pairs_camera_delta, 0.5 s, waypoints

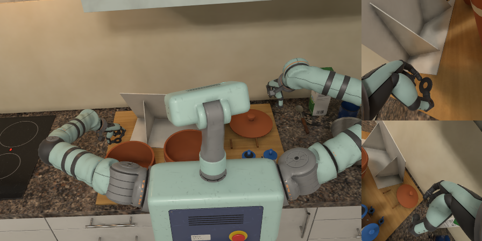R 320 -63 1232, 7 75 66, -24 -63 74, 26, tips 13 13 91, 13 66 92, 5 37 62. L -276 86 1557, 7 74 66, -71 51 -49, 17, tips 14 -18 91, 14 -58 92, 5 -37 55. Base. Camera 1127, -7 -75 -66

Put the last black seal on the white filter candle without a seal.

R: position x=+0 y=+0 z=-1 rotation rx=+0.1 ry=-0.1 rz=+0.0 grip=-1 thumb thumb_x=+0 thumb_y=+0 thumb_z=+0 index index_x=+0 index_y=+0 index_z=+0 middle middle_x=+0 middle_y=+0 middle_z=+0 | L: position x=+126 y=-64 z=-122 rotation rx=+0.0 ry=-2.9 rz=-2.5 grip=-15 thumb thumb_x=+0 thumb_y=-3 thumb_z=-1 index index_x=+0 index_y=+4 index_z=-2 middle middle_x=+0 middle_y=+0 middle_z=+1 | base forward=+0 left=+0 turn_left=+0.0
